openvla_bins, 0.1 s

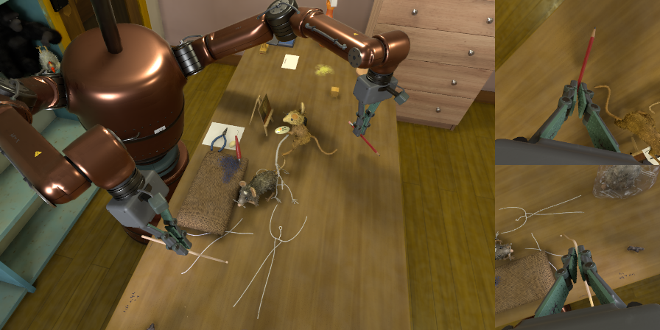R -141 170 691, 39 71 58, -35 70 -62, 4. L 345 -110 997, -1 66 75, -93 27 -25, 5. Camera 764, 1 -66 -75

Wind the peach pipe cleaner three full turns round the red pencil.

124 116 129 128 128 128 0 126 120 129 128 128 128 1
